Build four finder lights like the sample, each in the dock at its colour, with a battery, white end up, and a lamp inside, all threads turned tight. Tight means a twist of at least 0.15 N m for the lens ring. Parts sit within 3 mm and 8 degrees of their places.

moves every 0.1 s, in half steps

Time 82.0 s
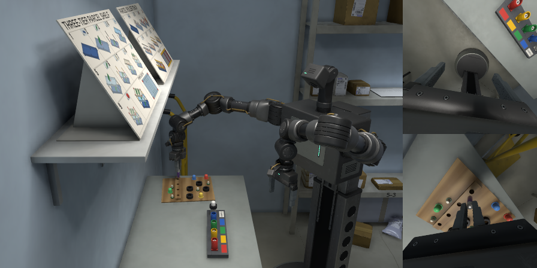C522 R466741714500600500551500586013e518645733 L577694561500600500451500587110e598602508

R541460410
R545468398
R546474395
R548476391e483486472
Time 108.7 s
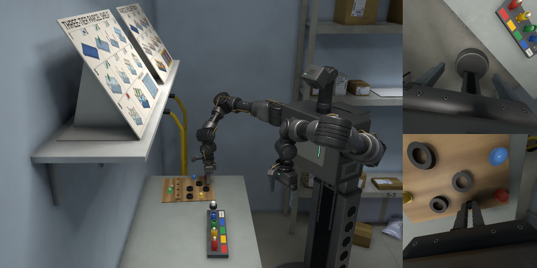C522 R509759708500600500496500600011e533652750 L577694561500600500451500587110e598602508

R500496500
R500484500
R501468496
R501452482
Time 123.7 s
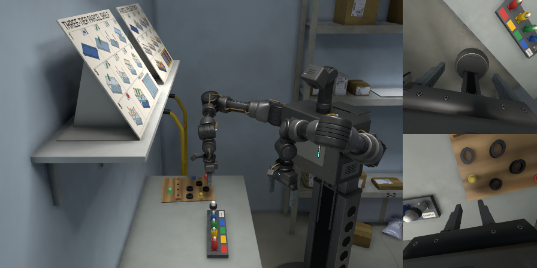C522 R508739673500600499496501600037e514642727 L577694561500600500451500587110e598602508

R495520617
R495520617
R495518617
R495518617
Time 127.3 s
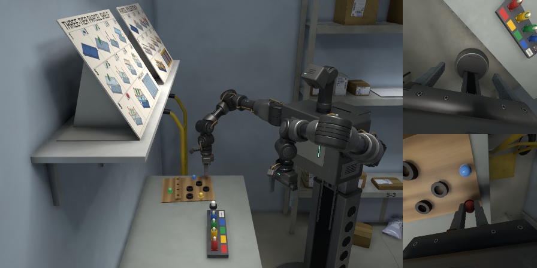C522 R506751722500600500496500600020e543649758 L577694561500600500451500587110e598602508

R502454399
R503464383
R504472379
R504476379
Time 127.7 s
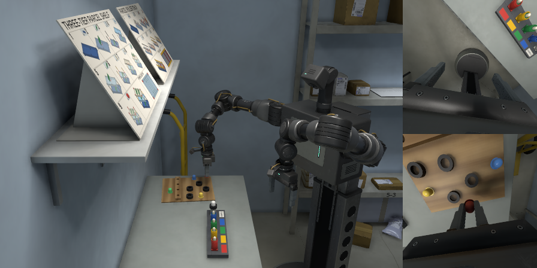C522 R506744701500600500496500600020e532648749 L577694561500600500451500587110e598602508

R504476381
R504474379e423484409
R504474381e429480400 Le500500500
R502474376
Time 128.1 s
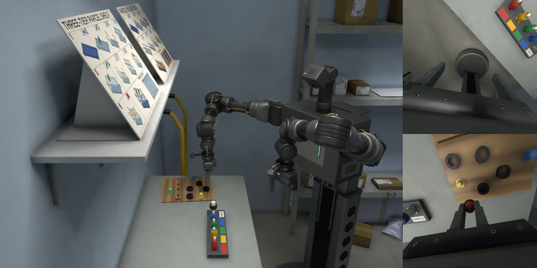C522 R507739677500600500496500600020e517645731 L577694561500600500451500587110e598602508

R504476379
R504474379e449472381
R504476379e456464376
R502480378e464468373
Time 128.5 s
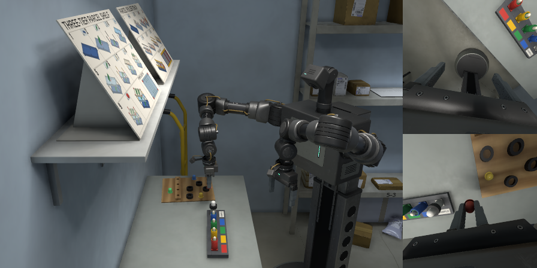C522 R508734653500600500496500600020e506640708 L577694561500600500451500587110e598602508

R504488377
R505494375
R503498374
R502498376
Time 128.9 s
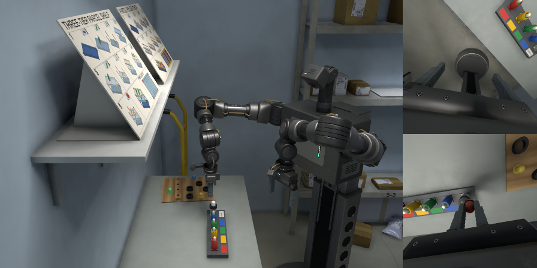C522 R508732632501600500496500600020e502639683 L577694561500600500451500587110e598602508

R504496379
R504496377
R504496377e520496382
R504498377e531484376
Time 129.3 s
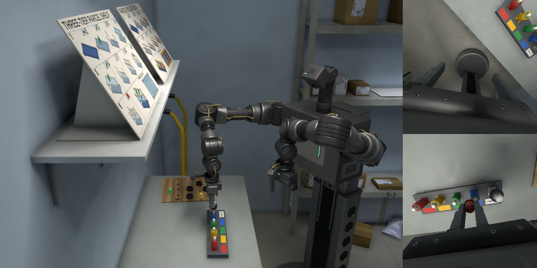C522 R509732604501600500496500600020e504639660 L577694561500600500451500587110e598602508

R502498376e538480379
R502496376
R502496376
R503504385
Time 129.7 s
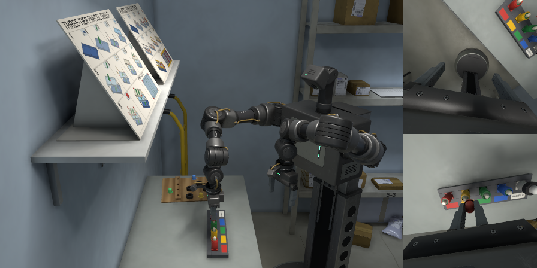C522 R510731580501600500496500600020e513638636 L577694561500600500451500587110e599602508

R503508395
R502514423
R500518453
R499514482
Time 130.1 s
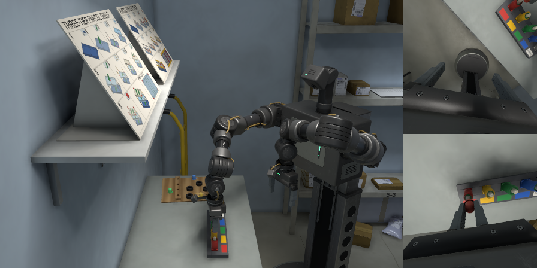C522 R510734564501600500496500600020e523642620 L577694561500600500451500587110e599602508

hold
hold
hold
hold
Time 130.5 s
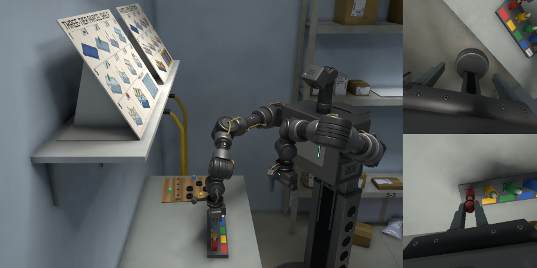C522 R510735563500600500496500600020e524643619 L577694561500600500451500587110e599602508

R500514502
R499526504
R499534504
R500532502
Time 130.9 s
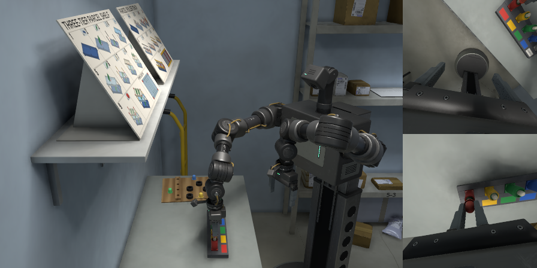C522 R510739564501600500496500600020e524646619 L577694561500600500451500587110e599602508

R500530500
R500524500
R500514500
hold
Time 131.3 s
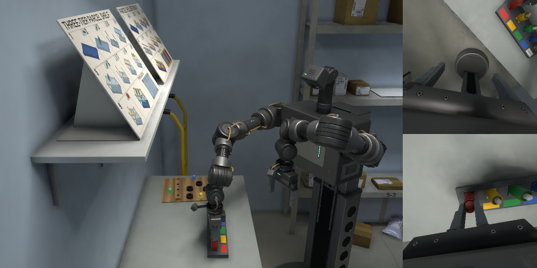C522 R510743564500600500496500600020e524649618 L577694561500600500451500587110e599602508

hold
hold
R500502500500500500517
hold
hold
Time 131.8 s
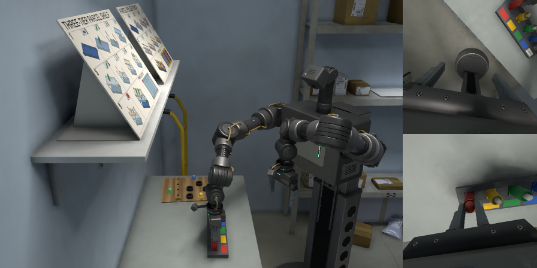C522 R510744564500600500496500600030e524649618 L577694561500600500451500587110e599602508

hold
R502498500
R502486500
R500470502
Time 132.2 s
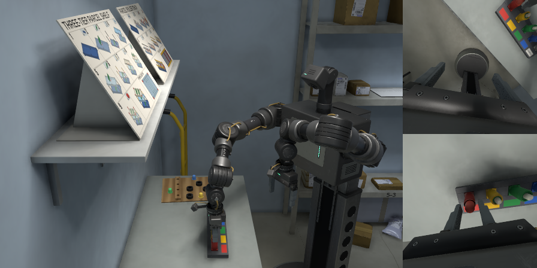C522 R510743564500600500496500600037e524649618 L577694561500600500451500587110e599602508

R499454508
R499446518
R495454548
R490468575e449464576
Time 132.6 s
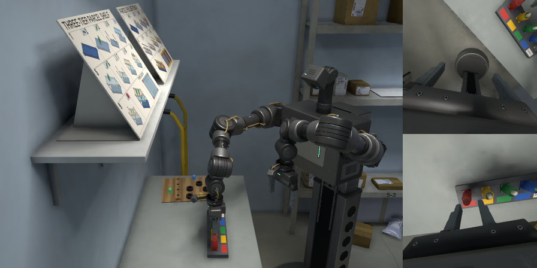C522 R510734567500600500496500600037e520642624 L577694561500600500451500587110e599602508

R488486601e444474593
R486494611e446478604
R487502616
R487504616
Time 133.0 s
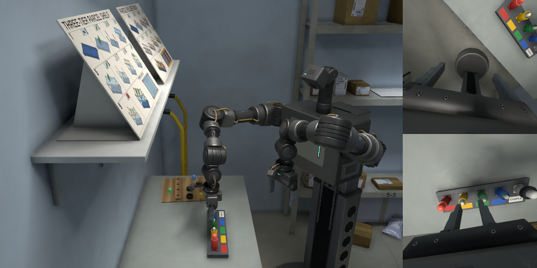C522 R507732588500600499496501600037e509637644 L577695561500600500451500587110e599602508

R489504616
R489506618
R486506619
R487506616
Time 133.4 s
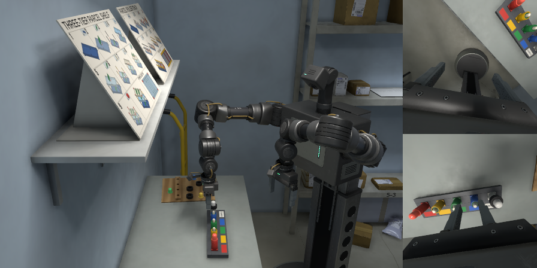C522 R505733609500600499496501600037e503637666 L577694561500600500451500587110e599602508

R487504616
R487504616e499492608
R487504616
R487508614
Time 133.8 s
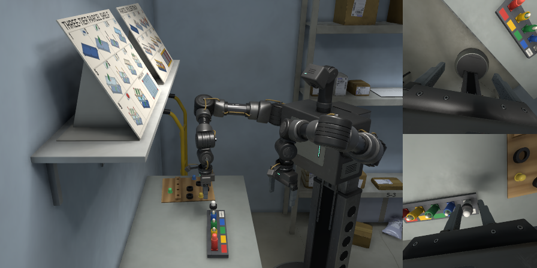C522 R502734634500600499496501600037e503636688 L577694561500600500451500587110e598602508

R490520612
R488528608
R489540606
R488546601
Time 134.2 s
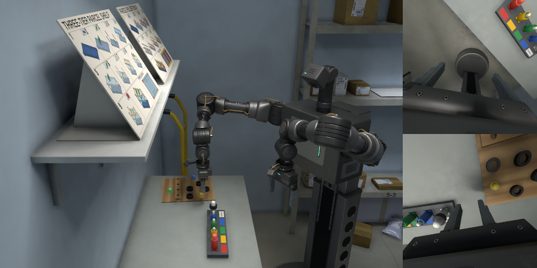C522 R500739656500600499496501600037e506640708 L577694561500600500451500587110e598602508

R489550596
R491548584
R493542560e520530544
R497532536e512526525
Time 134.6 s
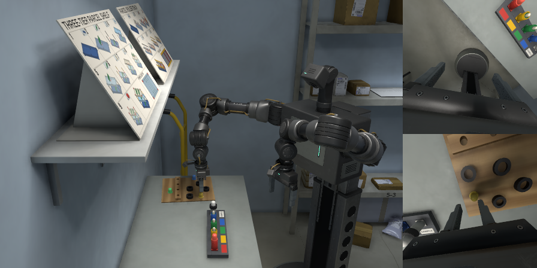C522 R498748671501600500496500600037e511646721 L577694561500600500451500587110e598602508

R498518512e506516511
R500506502
hold
hold
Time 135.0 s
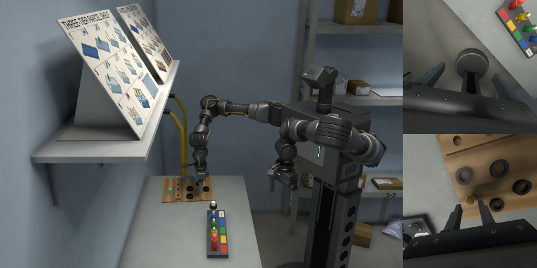C522 R497751674500600500496500600037e512648723 L577694561500600500451500587110e599602508

hold
R500516500
R500534502
R500544502
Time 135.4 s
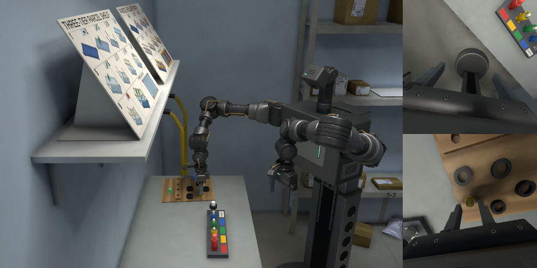C522 R498754674500600500496500600037e512650722 L577694561500600500451500587110e599602508

R500540500
R500524500
hold
R500500500
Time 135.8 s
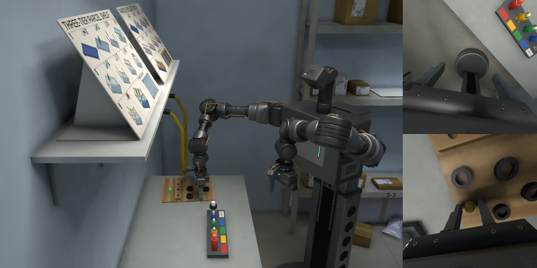C522 R497759674500600500496500600037e511653721 L577694561500600500451500587110e599602508

hold
hold
R500500500500500500480
hold
hold
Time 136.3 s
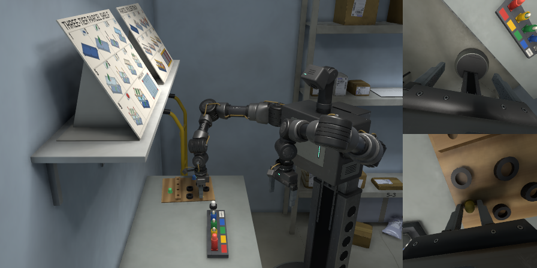C522 R497760674500600500496500600026e511653721 L577694561500600500451500587110e599602508

hold
hold
hold
R500492500500500500497
R500476500
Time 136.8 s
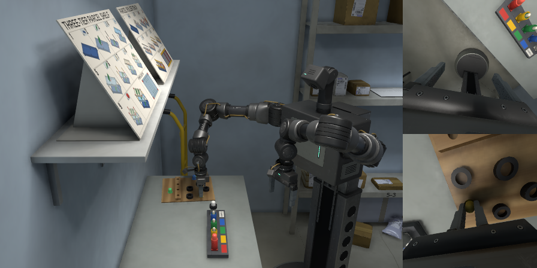C522 R497759674500600500496500600020e511652721 L577694561500600500451500587110e599602508

R502456490
R505436472
R507426448
R510426425e477456449
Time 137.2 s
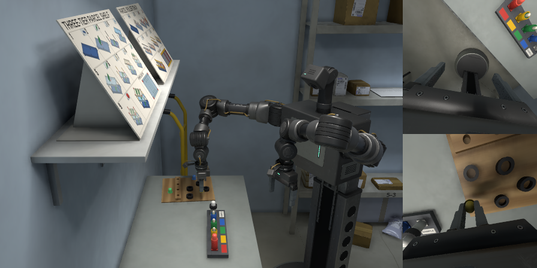C522 R498746668500600499496501600020e511647720 L577694561500600500451500587110e599602508

R513430407
R515434397
R515446397
R514462399
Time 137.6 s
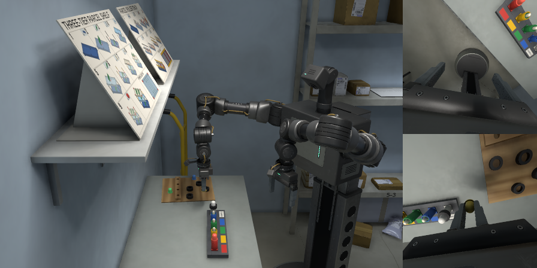C522 R501734648500600500496500600020e505640705 L577694561500600500451500587110e598602508

R515480397
R516490389e483494391
R516496381e489494382
R516498379
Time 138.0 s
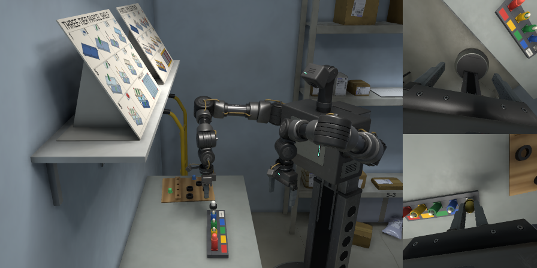C522 R504732626500600500496500600020e502638684 L577694561500600500451500587110e598602508

R518498379
R518494377
R518496377
R516498377
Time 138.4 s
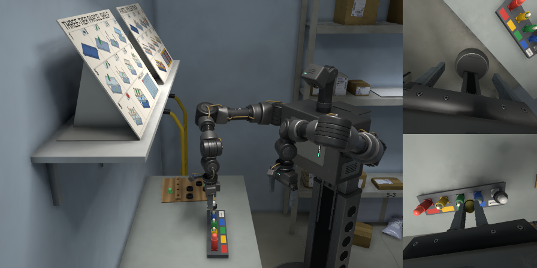C522 R508732602500600500496500600020e504639660 L577694561500600500451500587110e598602508

R515500383
R516504391e538504395
R512510411
R509516441
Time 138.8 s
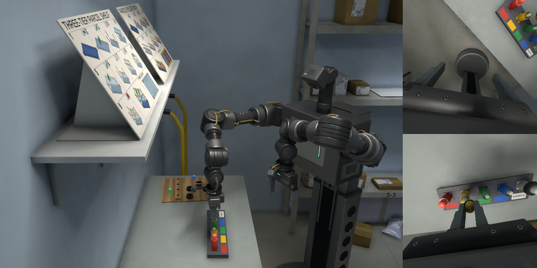C522 R510733582500600500496500600020e511640639 L577694561500600500451500587110e598602508

R504516468
hold
hold
hold
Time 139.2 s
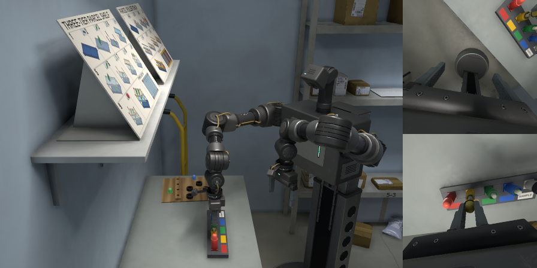C522 R511735579500600500496500600020e513642635 L577694561500600500451500587110e598602508

hold
R500512502
R500524502
R499534504
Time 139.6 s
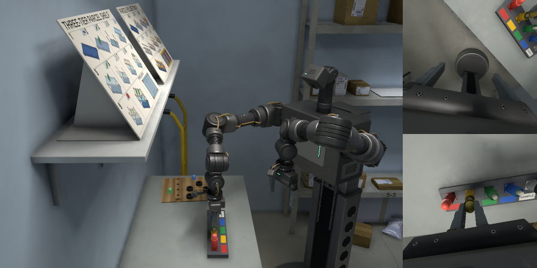C522 R511738579500600500496500600020e513644635 L577694561500600500451500587110e598602508

R500534502
R500530500
R502522498
R500512500
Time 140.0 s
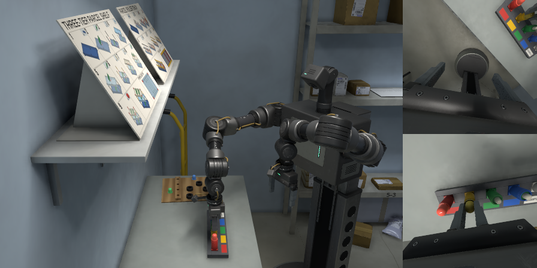C522 R511743579500600500496500600020e513648635 L577694561500600500451500587110e598602508

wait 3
R500502500
R500502500500500500517
hold
hold
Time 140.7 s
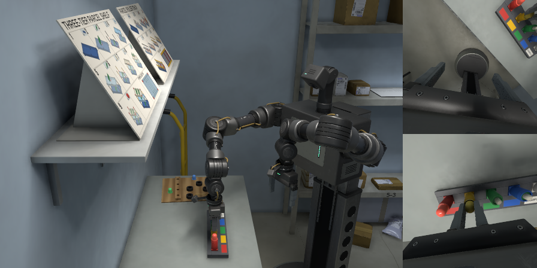C522 R511743579500600500496500600025e513648635 L577694561500600500451500587110e598602508

hold
hold
hold
R500490500
R500476500
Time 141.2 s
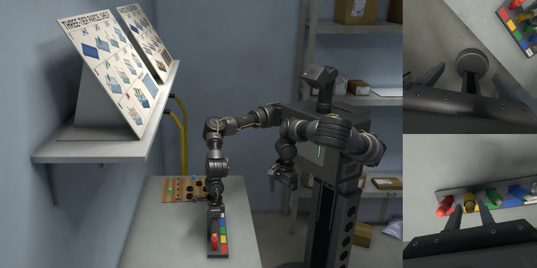C522 R511743579500600500496500600037e513648635 L577694561500600500451500587110e598602508

R497460504
R494450513
R484452534
R468470563
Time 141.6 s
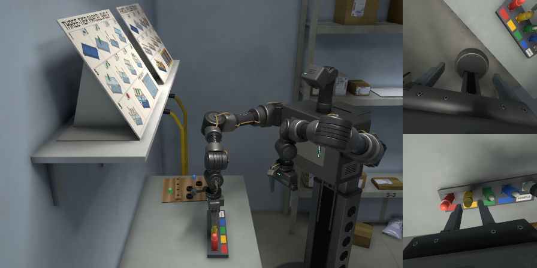C522 R509735582500600500496500600037e511642639 L577694561500600500451500587110e598602508

R456490587
R446504604e469490592
R443512610
R444514608
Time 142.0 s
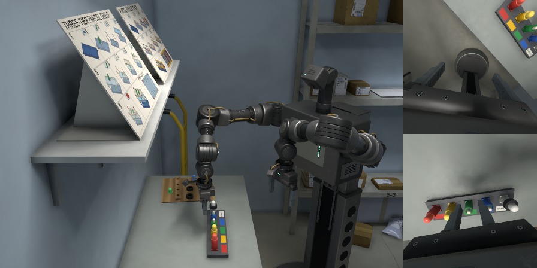C522 R499734601500600499496501600037e505640656 L577694561500600500451500587110e599602508

R446516608
R443516610
R443516610
R443516610
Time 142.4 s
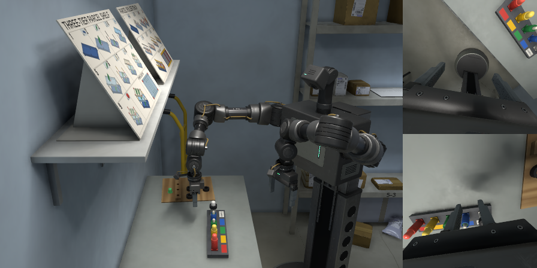C522 R488737622500600499496501600037e502641675 L577694561500600500451500587110e599602508

R446516608e501500582
R446516608e503500574
R446516608e508502569
R444514608
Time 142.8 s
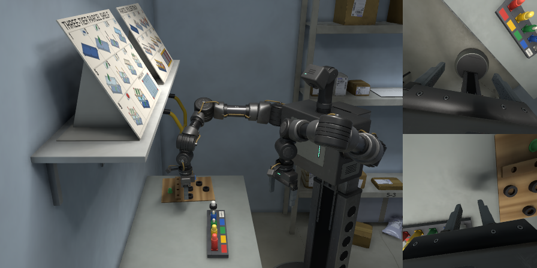C522 R477740643500600499496501600037e502641691 L577694561500600500451500587110e599602508

R446518608
R442512607
R446518608
R444518608
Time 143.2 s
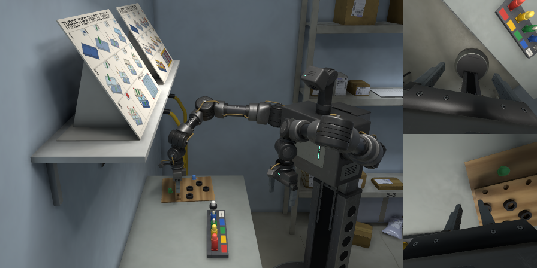C522 R466744665501600499496501600037e504644702 L577694561500600500451500587110e599603508

R446518604
R450522597
R461526580
R472526552
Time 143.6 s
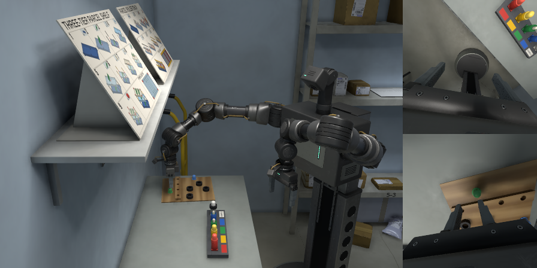C522 R457748682501600499496501600037e505648706 L577694561500600500451500587110e599603508

R487520526
R495510507
hold
hold
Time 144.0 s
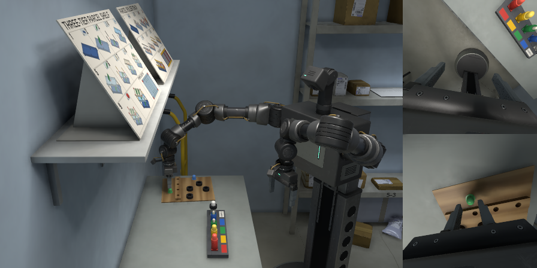C522 R454751687500600500496500600037e505650706 L577694561500600500451500587110e599603508

R500500500
hold
R500502500
R502518500
R502534502e501534496
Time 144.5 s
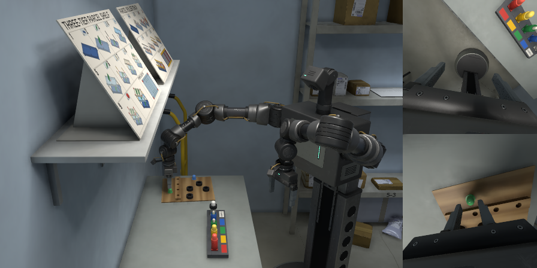C522 R454751687500600500496500600037e505651705 L577694561500600500451500587110e599603508

R502544502
R500540502
R498524500
R500508500
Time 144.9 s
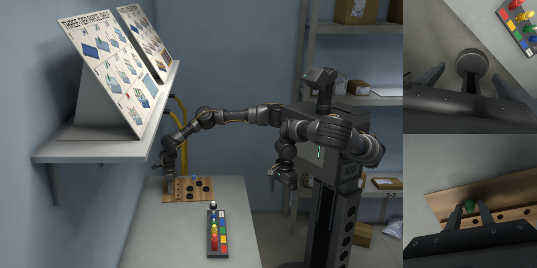C522 R454760687501600500496500600037e505657703 L577694561500600500451500587110e599603508

hold
R502500500
hold
R500500500500500500480
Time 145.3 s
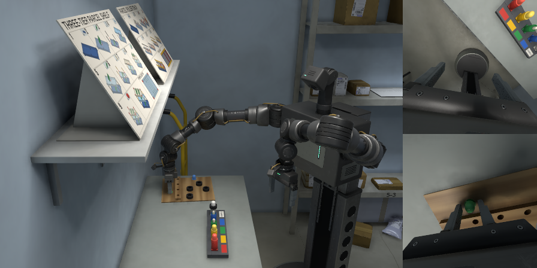C522 R455760687500600500496500600037e505657704 L577694561500600500451500587110e599603508

hold
hold
hold
R500492500
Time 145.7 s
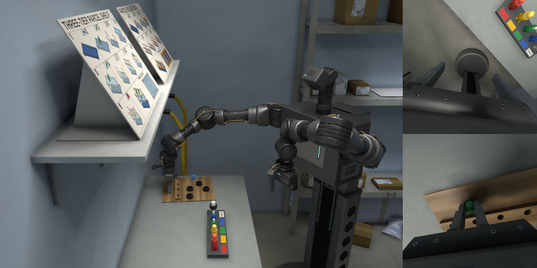C522 R455760687500600500496500600020e505657704 L577694561500600500451500587110e599603508

R500478500
R505462493
R514448480
R528444456
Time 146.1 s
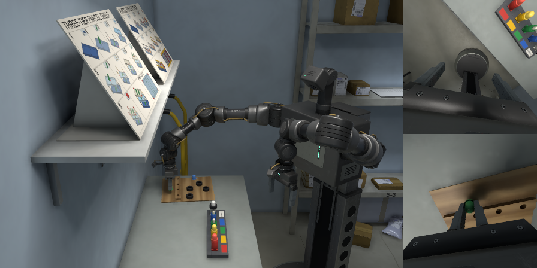C522 R456753686500600500496500600020e506653706 L577694561500600500451500587110e599603508

R541448430
R553456412
R558464403
R561470399
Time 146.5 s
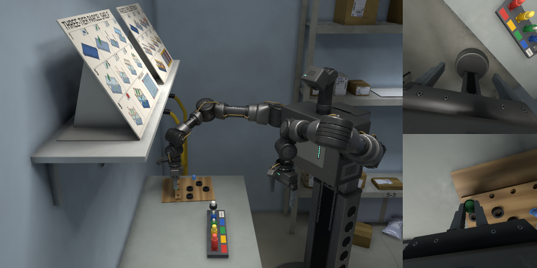C522 R463745673500600500496500600020e506647707 L577694561500600500451500587110e599603508

R561472399e490480466
R561472401e490482457
R561472401e489480451
R563472400
